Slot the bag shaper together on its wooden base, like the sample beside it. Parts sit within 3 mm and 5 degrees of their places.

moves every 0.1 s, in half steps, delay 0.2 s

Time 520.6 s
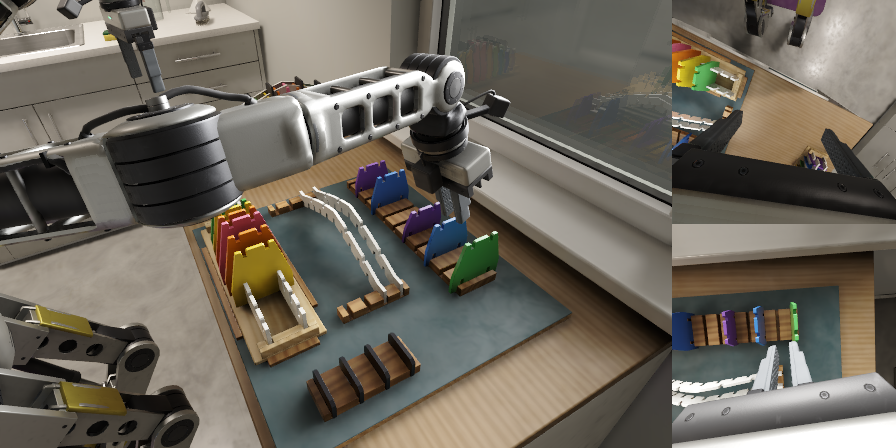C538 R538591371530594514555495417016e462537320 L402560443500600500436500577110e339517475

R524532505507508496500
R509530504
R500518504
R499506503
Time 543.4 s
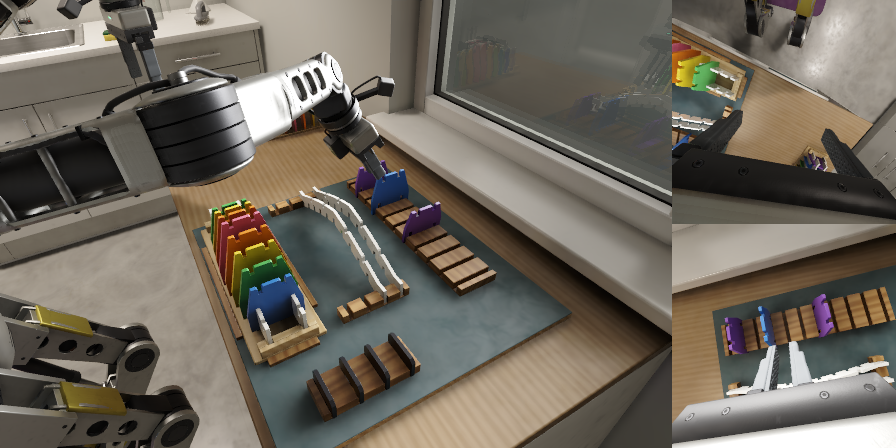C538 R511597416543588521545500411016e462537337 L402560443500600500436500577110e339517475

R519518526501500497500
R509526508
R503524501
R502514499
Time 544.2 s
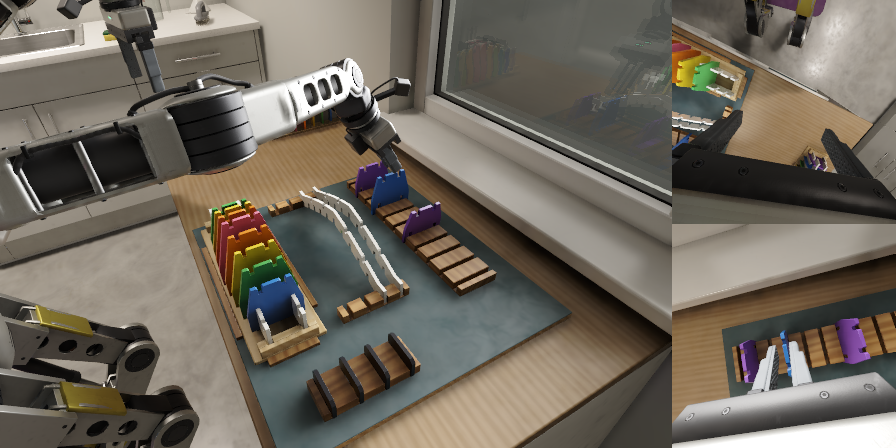C538 R518602427545587522545500411016e458544353 L402560443500600500436500577110e339517475

R500518500502498499500
R500534500
R502542499
R500534500
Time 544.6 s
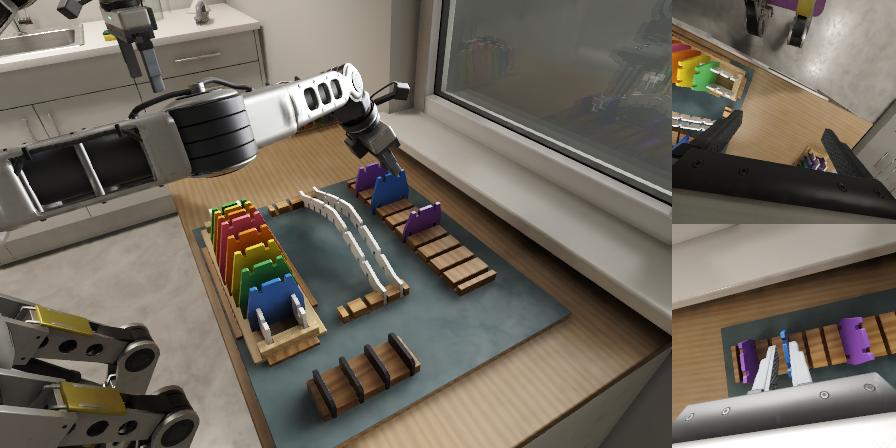C538 R518604427545586523546500411016e459545352 L402560443500600500436500577110e339517475

R500522500
R500508500
hold
R500500500500500500484
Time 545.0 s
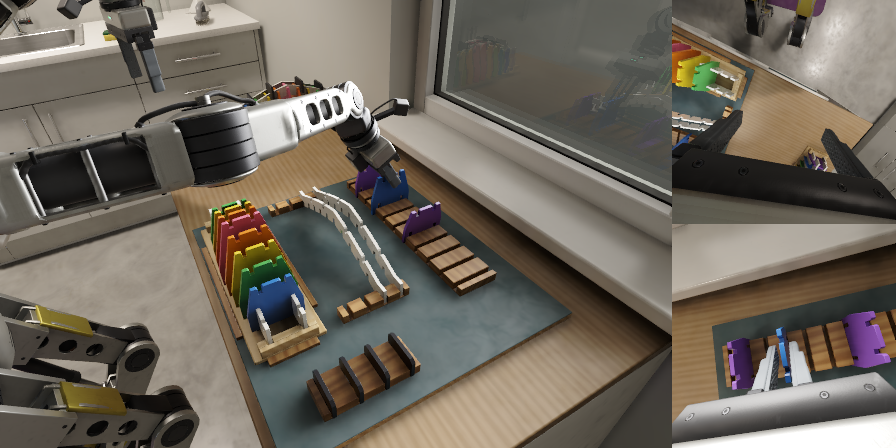C538 R518611427545586523546500411016e459549353 L402560443500600500436500577110e339517475

hold
hold
hold
hold
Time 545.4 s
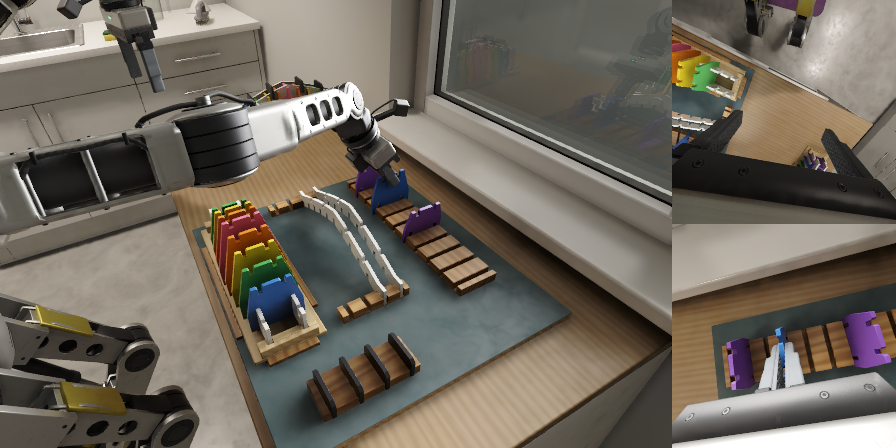C538 R518611427545586523546500411005e459549353 L402560443500600500436500577110e339517475

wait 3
R500496500
R500476500
R497448499
R486418496
R470402492
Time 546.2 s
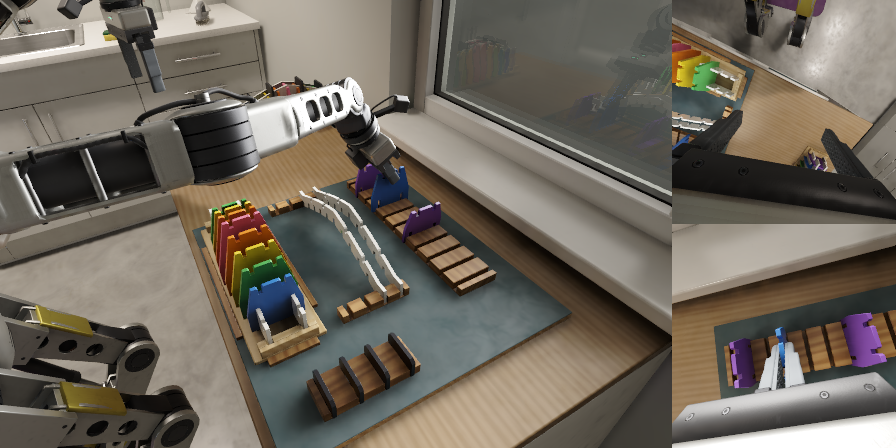C538 R518608427545586523546500411005e459548353 L403560443500600500436500577110e339517475

R444408486e503434457
R422426480e502438451
R408448476e501452449
R404462477e497458455
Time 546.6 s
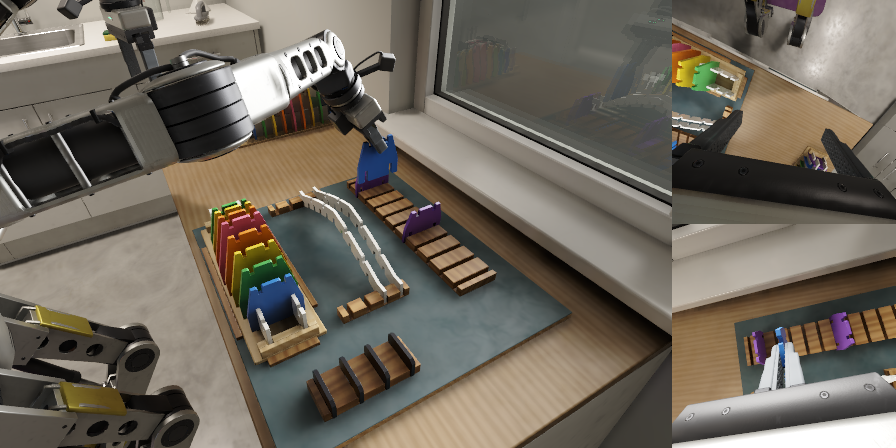C538 R509589425545586524546500411005e460536346 L402560443500600500436500577110e339517475

R403480475
R403492475
R403498475
R402496478
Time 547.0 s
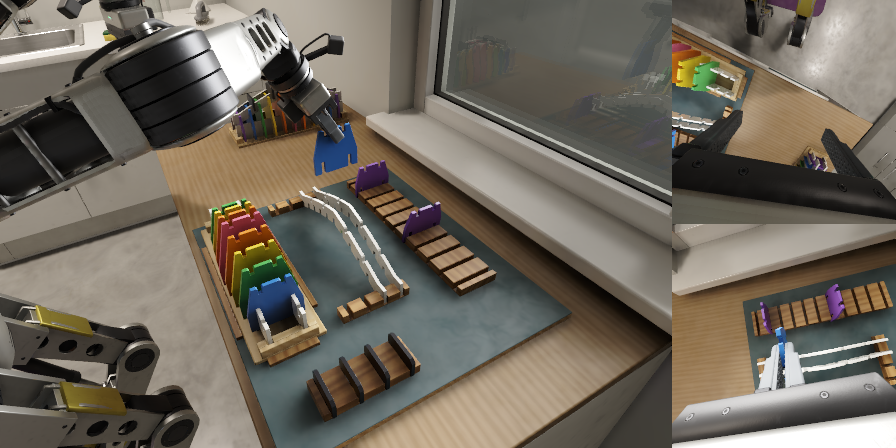C538 R489581419545586524546500411005e459527336 L402560443500600500436500577110e339517475

R402496478
R401498476
R401498476e490476503
R402500478e488474511
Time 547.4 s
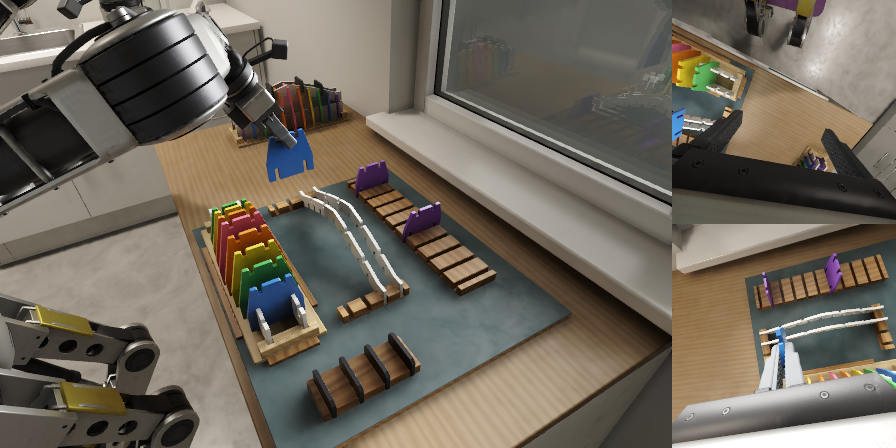C538 R468580414545586524546500411005e458523331 L402560443500600500436500577110e339517475

R405508478e489480520
R412522479e493490527
R434552485499500503500e499508535
R457576490e505524536
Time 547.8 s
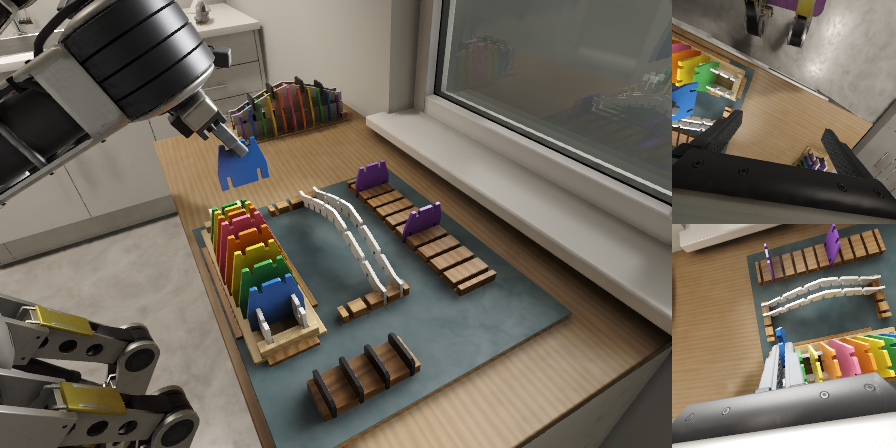C538 R447581409545586524546500411005e456518333 L402560443500600500436500577110e339517475

R481568495
R493542500
R500520500
R500506500
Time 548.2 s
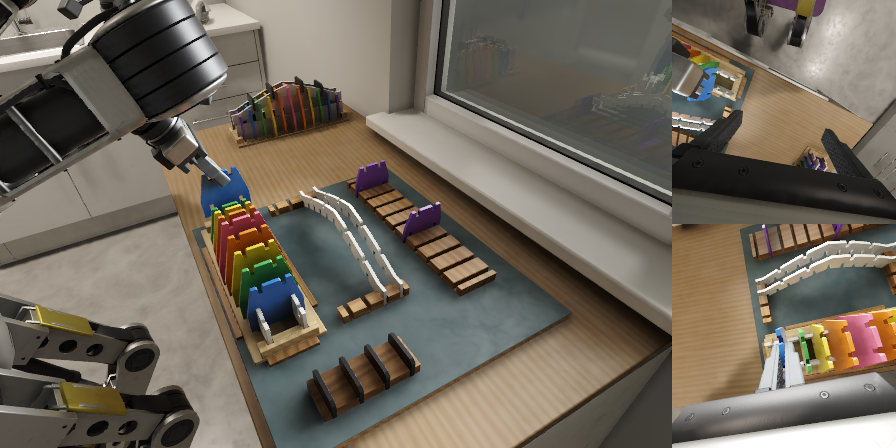C538 R440594407544587523546500411005e457522340 L402560443500600500436500577110e339517475

hold
hold
R500504500499500498500
R500508500499502498500
R500514500
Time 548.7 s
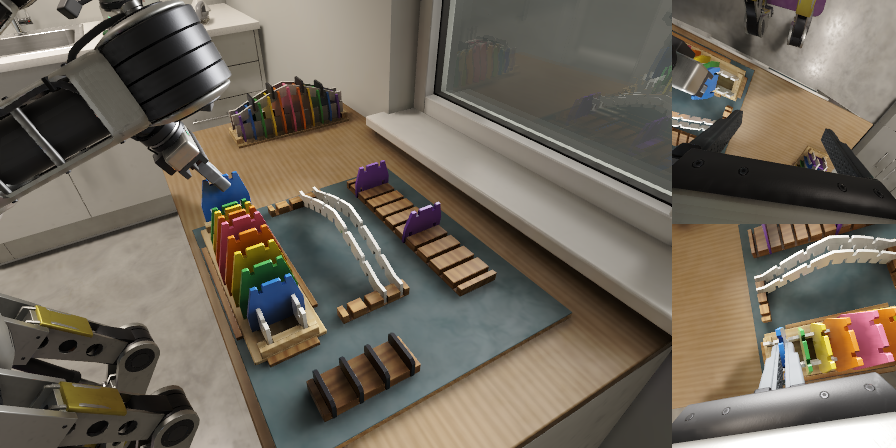C538 R440596407544587523546500411005e457523341 L402560443500600500436500577110e339517475

R500520500
R499528498
R499536498
R500538500
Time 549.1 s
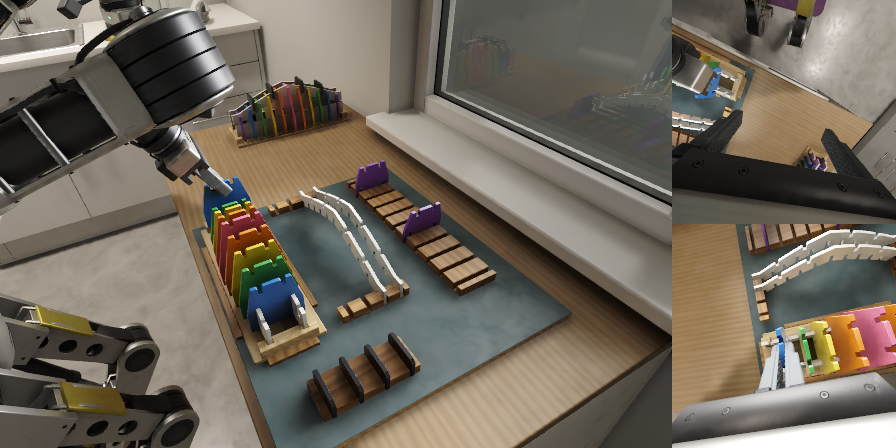C538 R439599407545586523545500411005e457525343 L402560443500600500436500577110e339517475

R500540500
R500532500
R500522500
hold
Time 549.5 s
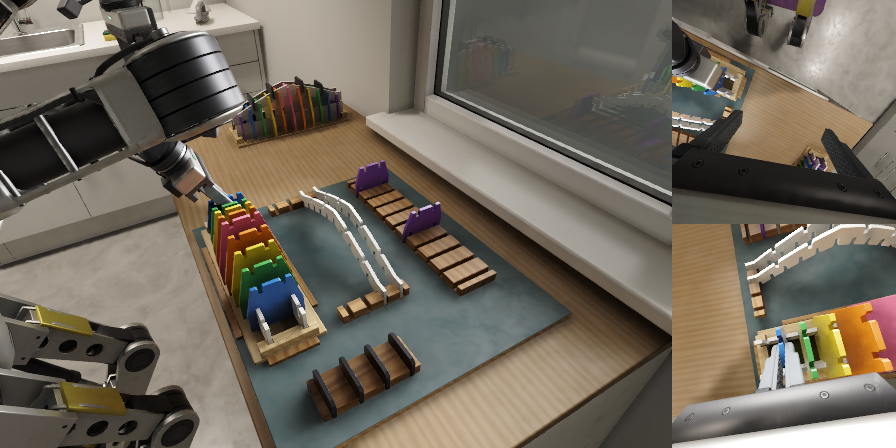C538 R439608407545586522545500411005e458530345 L402560443500600500436500577110e339517475

hold
hold
R500504500500500500511
hold
hold
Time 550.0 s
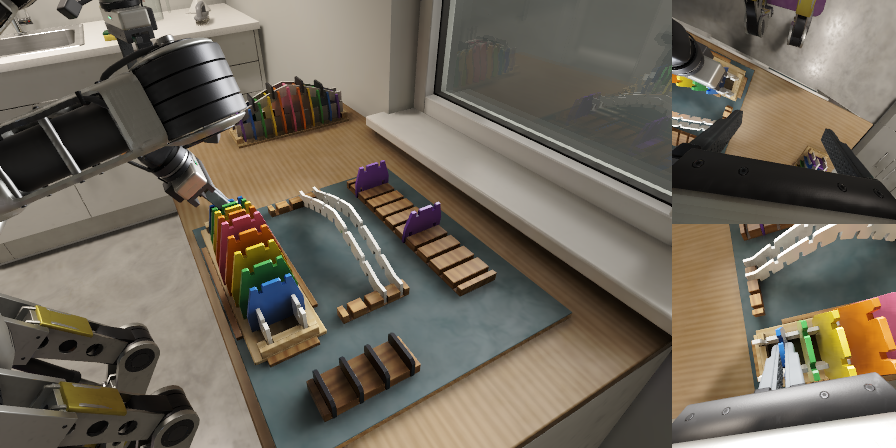C538 R439609407545586523545500411005e459532346 L402560443500600500436500577110e339517475

hold
hold
hold
R500484500e496484498
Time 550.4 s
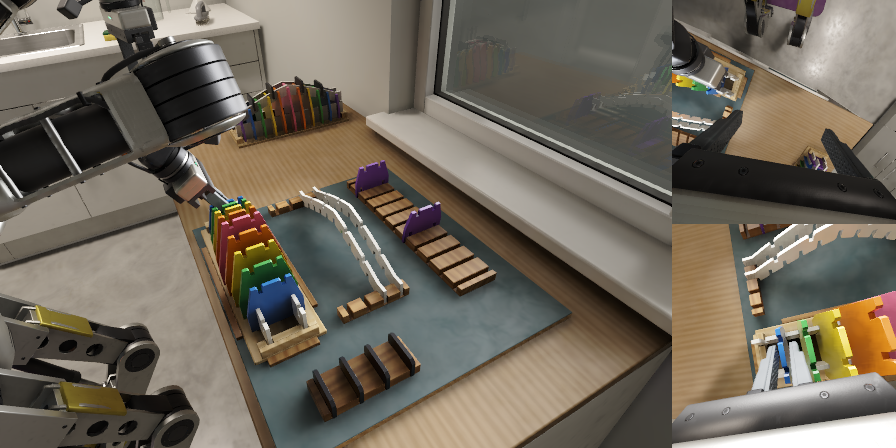C538 R439610407545586523545500411016e459532346 L402560443500600500436500577110e339517475

R500460500e494470490
R501448502e494468485
R504452502e496474484
R519468510e498484485
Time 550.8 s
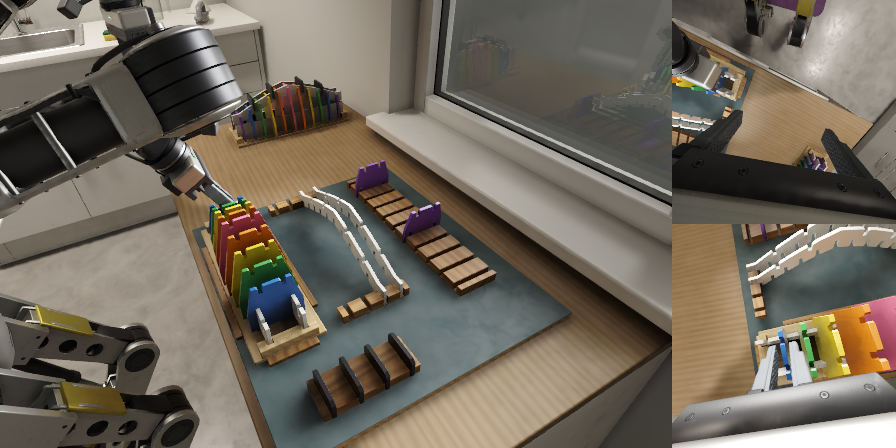C538 R439604407545586523545500411016e458529345 L402560443500600500436500577110e339517475

R544486521e500498488
R567498533501500497500e504508491
R584502542502500496500e504512495
R591502547502500496500
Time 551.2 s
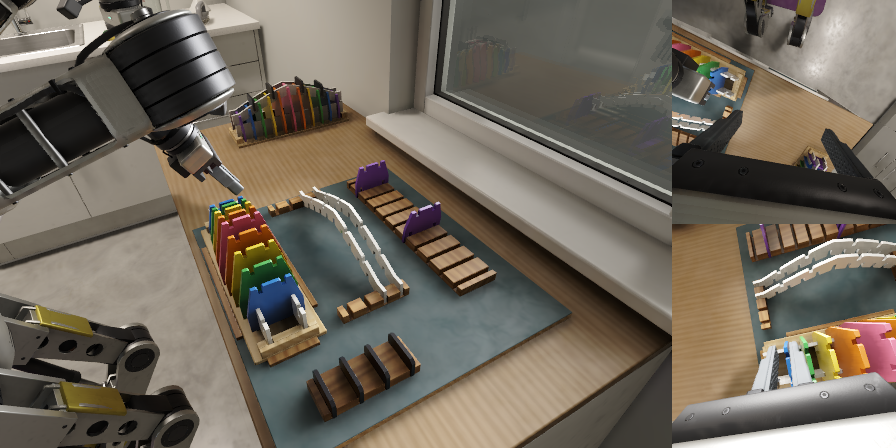C538 R446599410545586523545500411016e458525342 L402560443500600500436500577110e339517475

R594502548502500496500
R594502548502498496500
R594500548502498496500
R594500548501500495500e498514524
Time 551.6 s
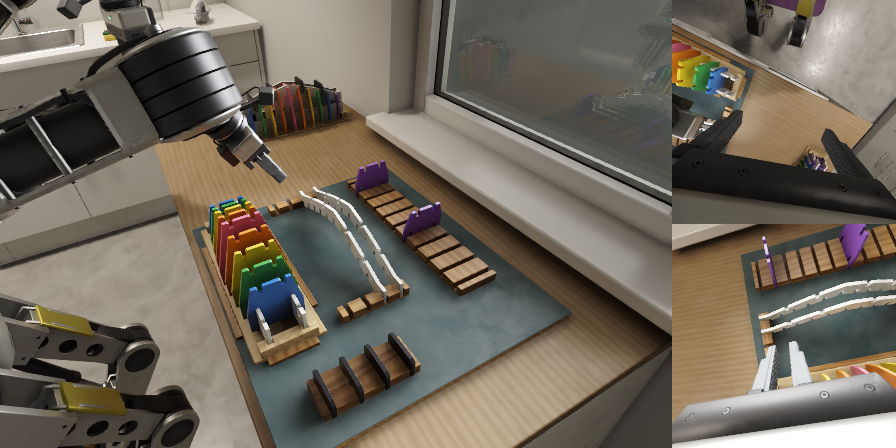C538 R465599420547585524545499411016e459528342 L402559443500600500436500577110e339517475

R592502549503500494500e496516532
R592502549e494522538
R594502548502500496500
R592502549502500496500
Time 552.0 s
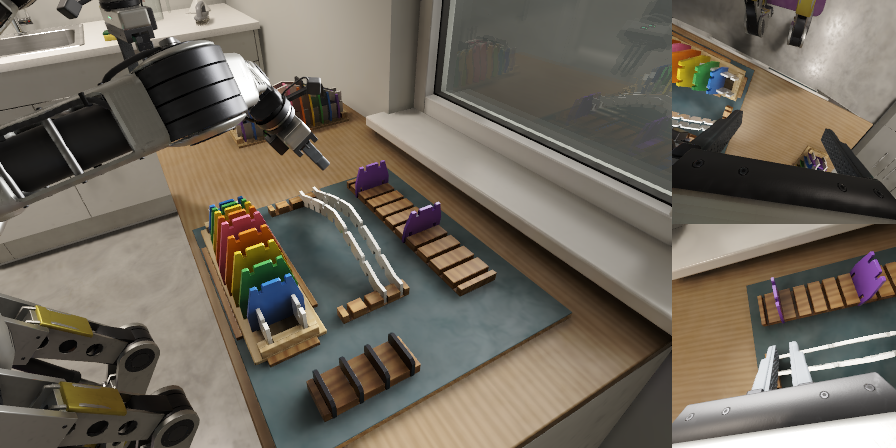C538 R486600430550583525546499411016e458532347 L402559443500600500436500577110e339517475

R587502547502500496500
R573504539502500496500
R551510529502498496500
R528518516
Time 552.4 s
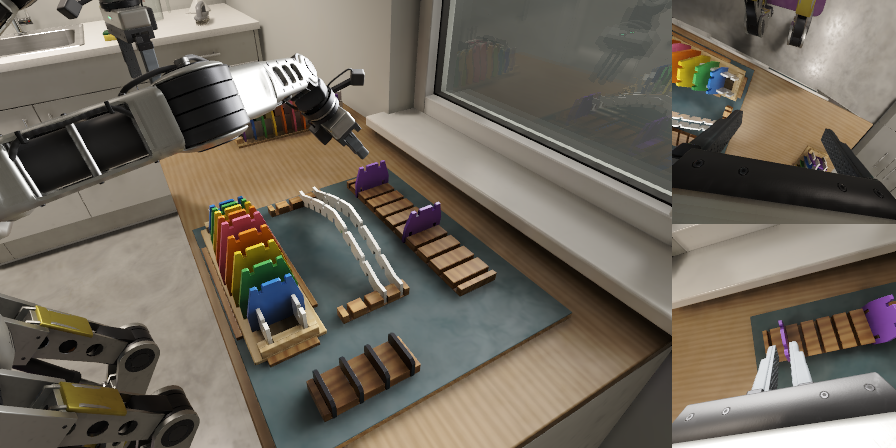C538 R505600440552582526545499411016e456539357 L402560443500600500436500577110e339517475

R509526508
R502524503
hold
hold
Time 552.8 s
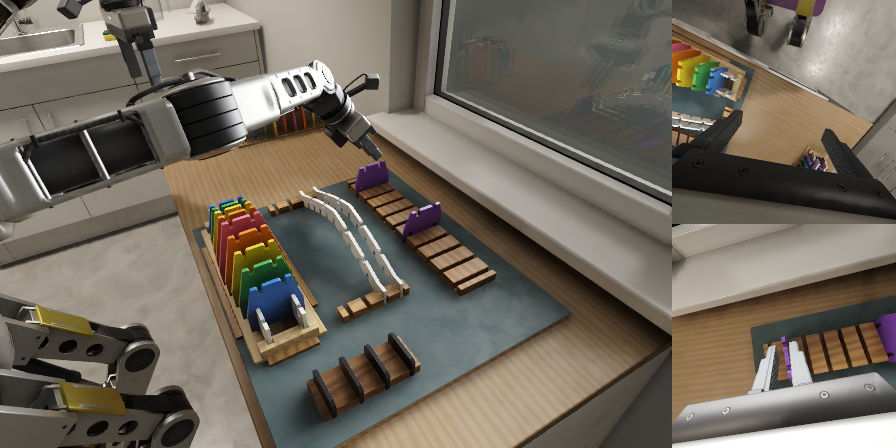C538 R511604443552581527546499411016e453545363 L402560443500600500436500577110e339517475

hold
R498506501
R498516501501502502500
R498534501
R500542500
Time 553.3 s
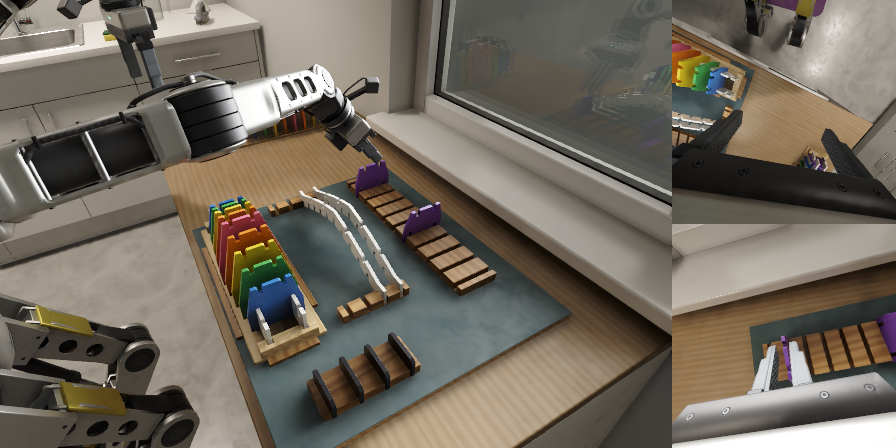C538 R511605443553581527546499411016e453546364 L402560443500600500436500577110e339517475

R500536500
R500522500
R500510500
hold
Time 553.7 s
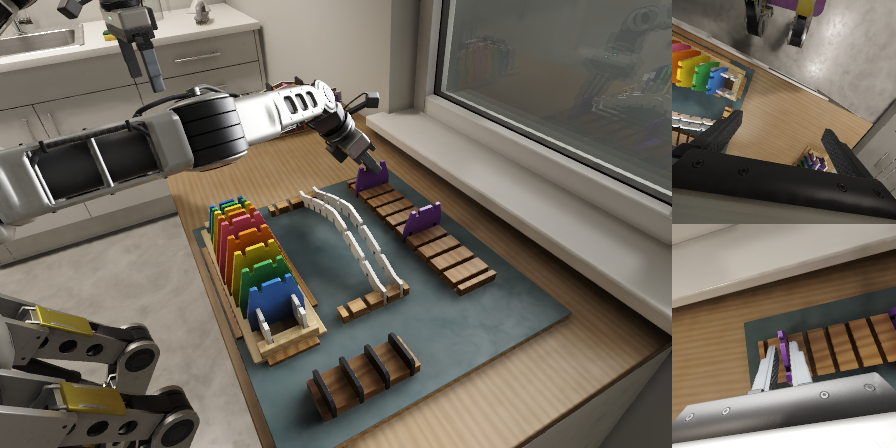C538 R510613443552581527545500411016e453551365 L402560443500600500436500577110e339517475

hold
R500500500500500500484
hold
hold
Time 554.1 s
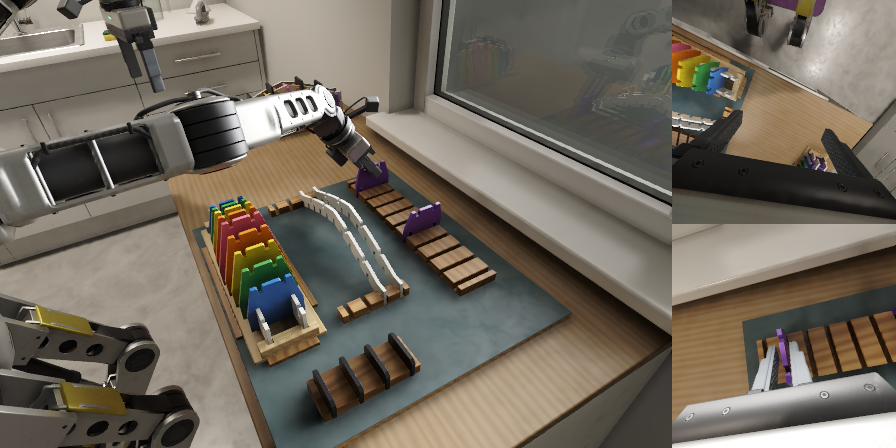C538 R510614443552581527545500411016e453551365 L402560443500600500436500577110e339517475

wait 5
R500496500
R500474500
R497452499
R488446495
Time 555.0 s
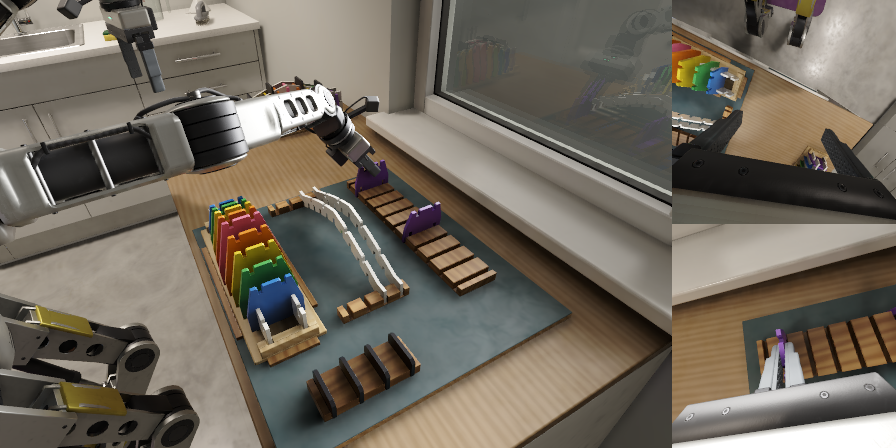C538 R510613443552581527545500411005e453551365 L402560443500600500436500577110e339517475

R471454489
R449468479
R428480470e515448450
R414486466
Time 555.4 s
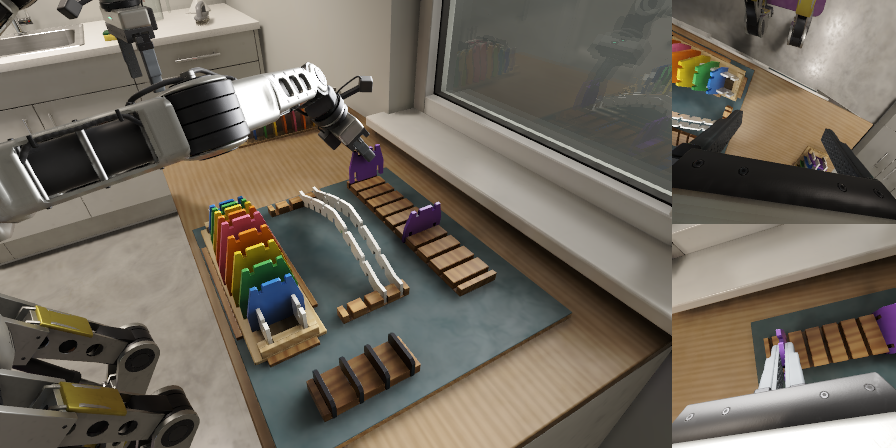C538 R506603442552581527545500411005e455544361 L402560443500600500436500577110e339517475

R408486465
R407486463
R409486462
R408486465
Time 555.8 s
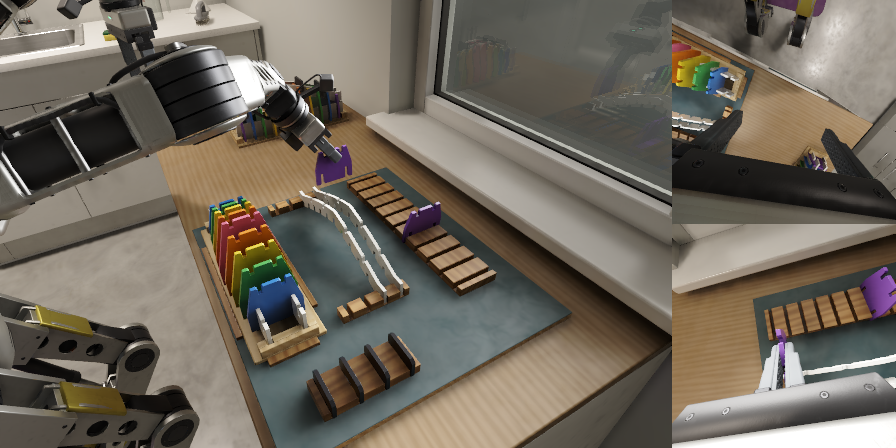C538 R488599434553581527545500411005e457534351 L402560443500600500436500577110e339517475

R408486465
R408486465e493472492
R408484465e490470499
R407486466e490474503
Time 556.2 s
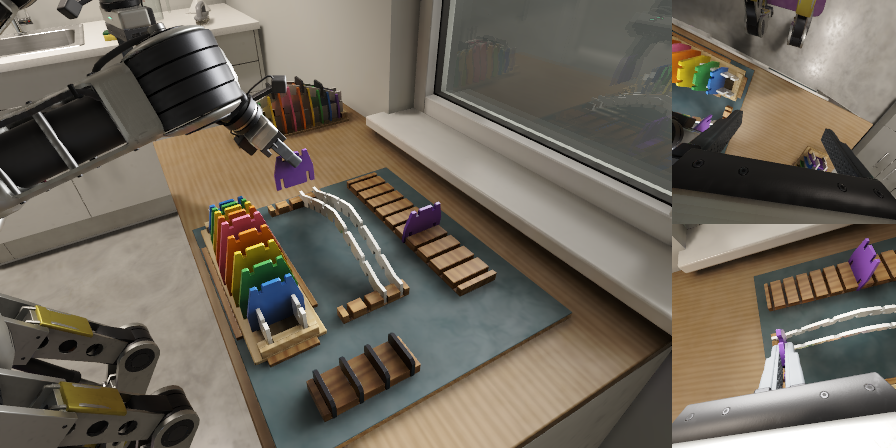C538 R468596426552581527545500411005e458529346 L402560443500600500436500577110e339517475

R407486466e489476509
R411486466
R418490469
R436508477
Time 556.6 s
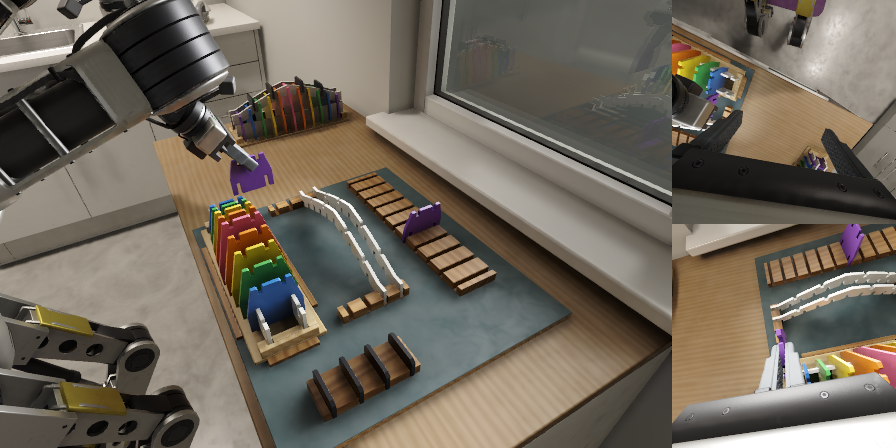C538 R448593418552581527545500411005e456523346 L402560443500600500436500577110e339517475

R460528486
R483536494
R495532499
R497520499
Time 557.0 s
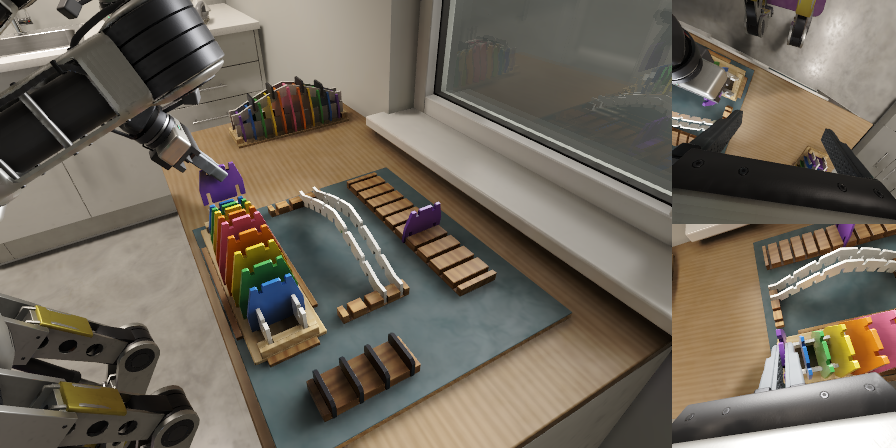C538 R437596414552581527545500411005e454522351 L402560443500600500436500577110e339517475

R500506500
hold
hold
R500504500499498498500
R501510502
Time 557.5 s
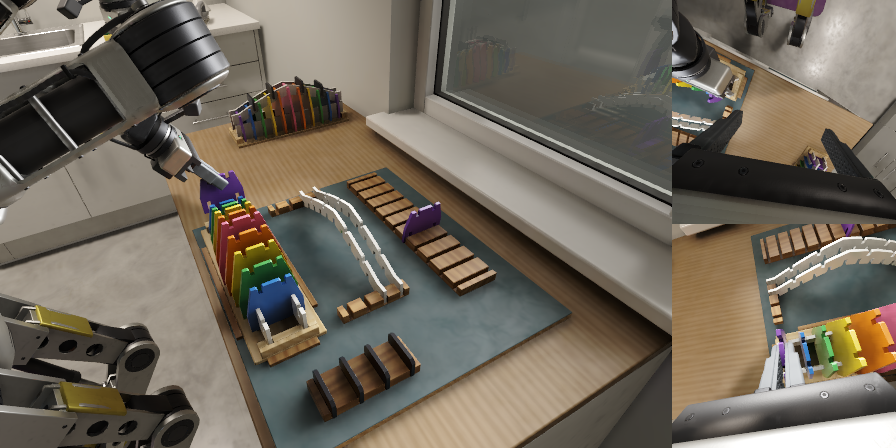C538 R436599414552581527545500411005e454525352 L402560443500600500436500577110e339517475

R500516500
R500520500
R500526500e499510510
R500534500e497514515
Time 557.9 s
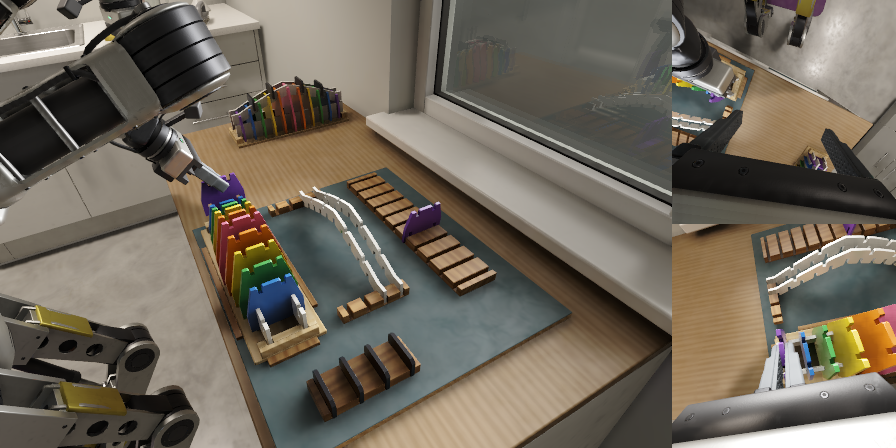C538 R436601414553581527546499411005e454526353 L402560443500600500436500577110e339517475

R500540500
R500540500
R500532500
R500522500
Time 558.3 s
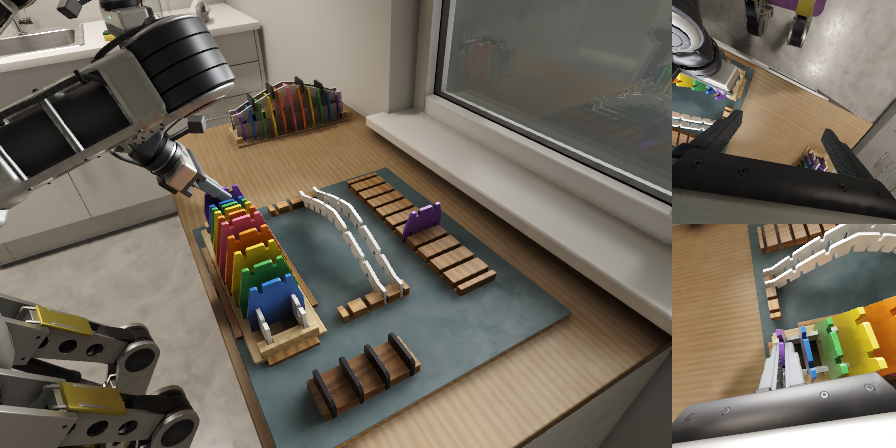C538 R436608414553581527546499411006e454529356 L402559443500600500436500577110e339517475

hold
R500504500
hold
hold
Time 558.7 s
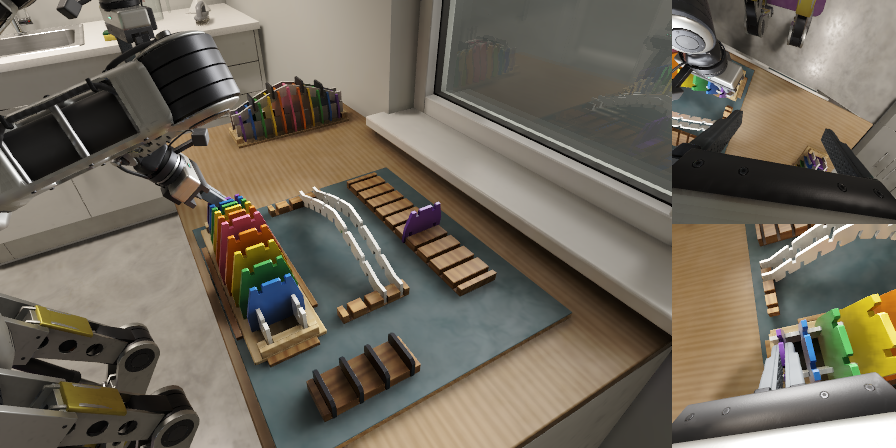C538 R436612414553580527546499411005e454533357 L402559443500600500436500577110e339517475

R500504500500500500510
hold
hold
hold
hold
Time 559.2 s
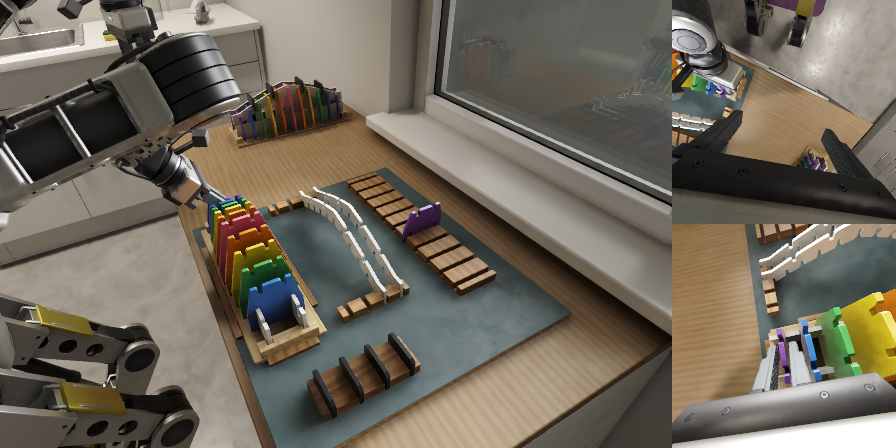C538 R436613414553581527546499411015e454533358 L402560443500600500436500577110e339517475

hold
R500486500
R500462500
R503442501e499458478
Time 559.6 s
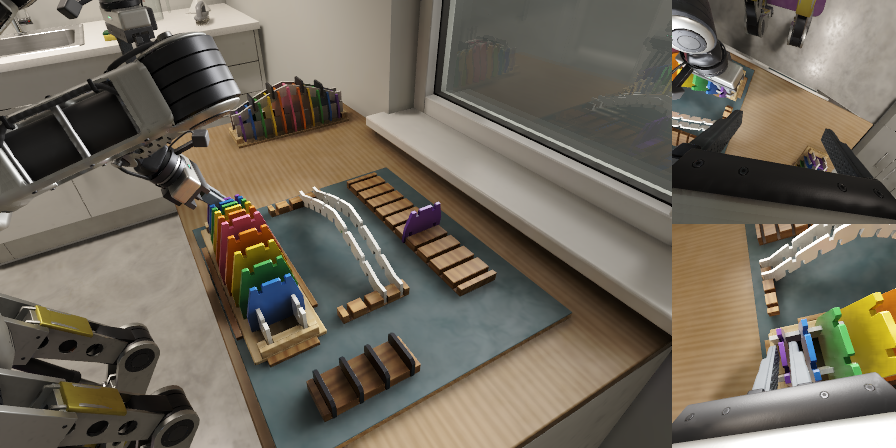C538 R436613414553581527546499411015e454533358 L402560443500600500436500577110e339517475

R506430499498500501500e496452472
R521444497499500503500
R549474493500500504500
R577496490500500507500
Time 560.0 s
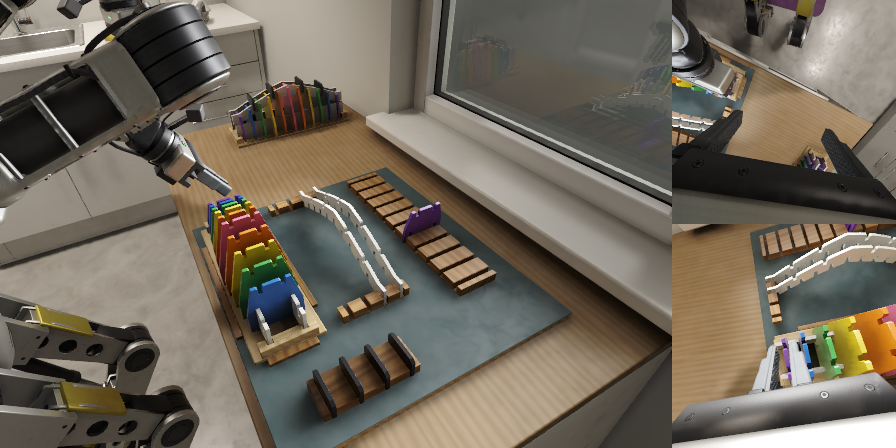C538 R437600414552581527546499411015e454526354 L402559443500600500436500577110e339517475

R597502488500500507500
R607504485501500509500
R608504484501500509500e514514428
R608502484501498509500e507512443
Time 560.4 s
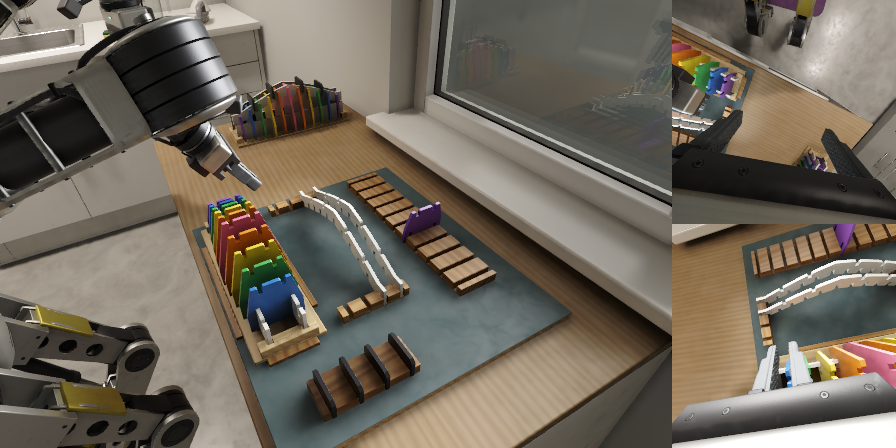C538 R455599412548584527546502411015e458526340 L402560443500600500436500577110e339517475

R609502486500498507500e505514453
R609502486500500507500e505518465
R609504486501500509500e505518476
R608502487501500509500
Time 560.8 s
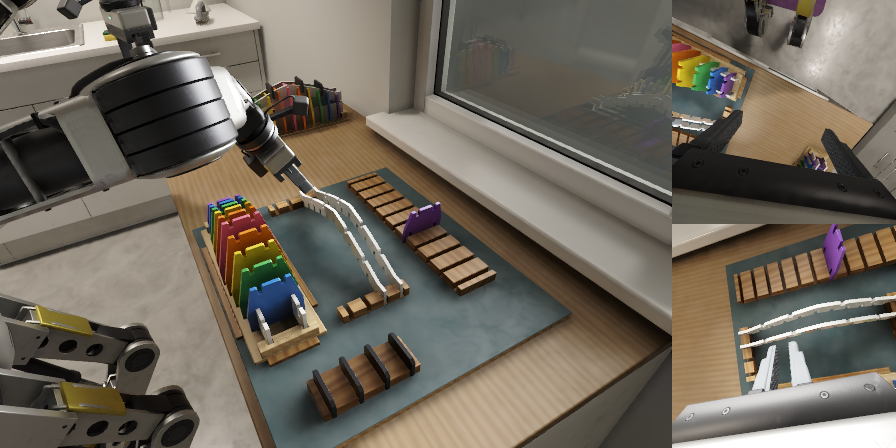C538 R479600408542587527546505412015e461529326 L402560443500600500436500577110e339517475

R607502485500498507500
R608502484500498507500
R609502486501500509500
R608502487500500507500
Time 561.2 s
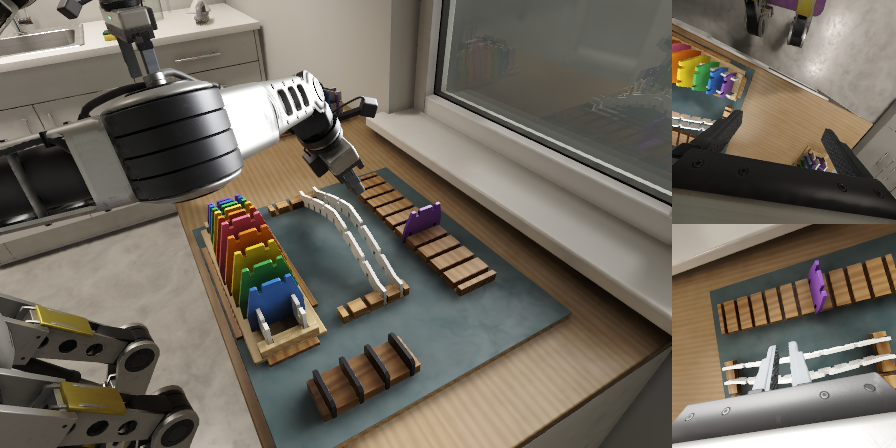C538 R502600405536589527546508412015e462533323 L402560443500600500436500577110e339517475

R603502487500498507500
R585504488499498505500
R560508491499500503500
R533514497501500502500
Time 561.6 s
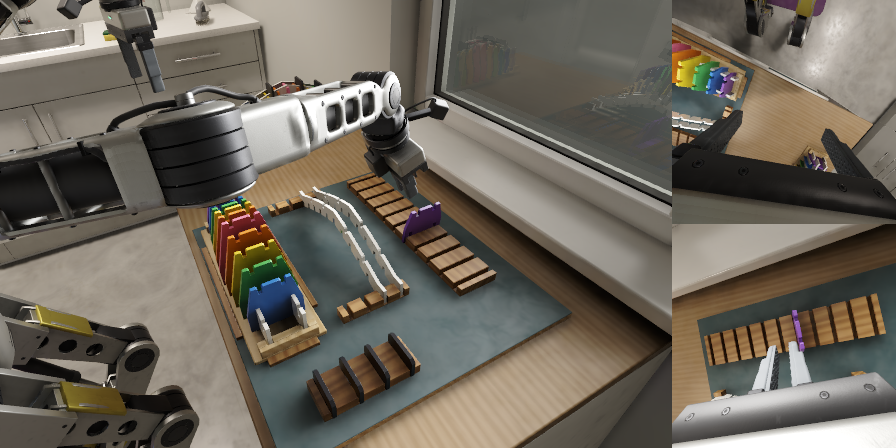C538 R525601402530592527546511412015e463540331 L402560443500600500436500577110e339517475

R513522499500500500500
R504522500
R500512500
hold
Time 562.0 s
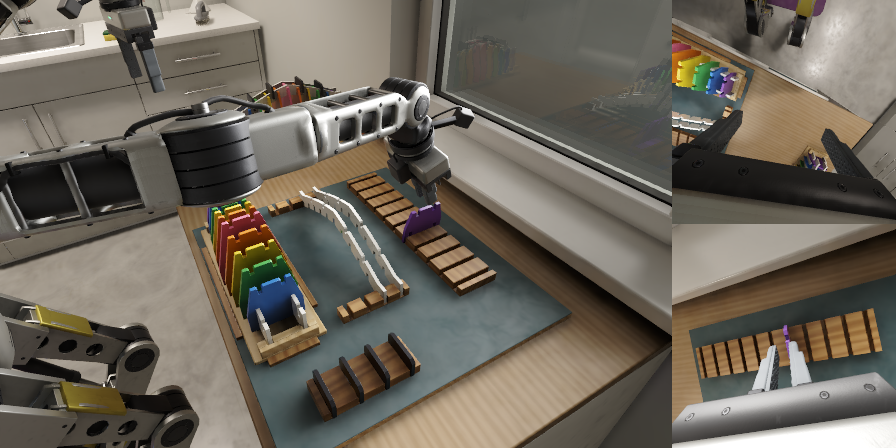C538 R531604402528592527546511412015e462545338 L402560443500600500436500577110e339517475

hold
hold
R502508499
R502518499501502502500
R501530502
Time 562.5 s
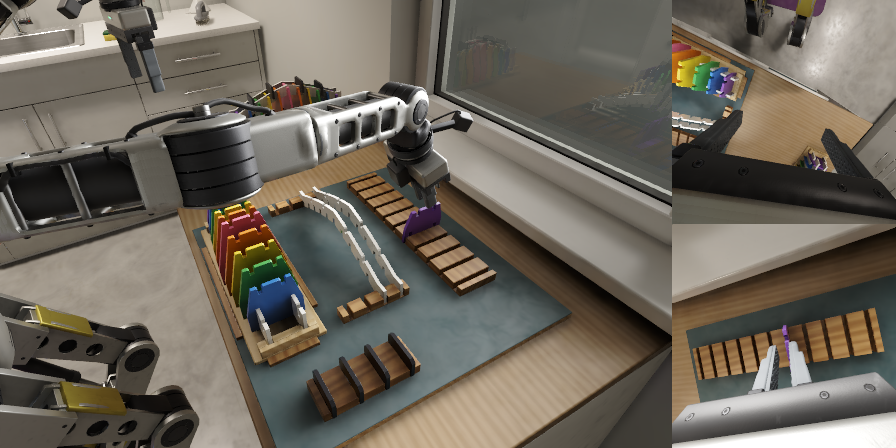C538 R531605402529592527546511412015e462546338 L402560443500600500436500577110e339517475

R501538502500500500500
R500534500
R500522500
hold
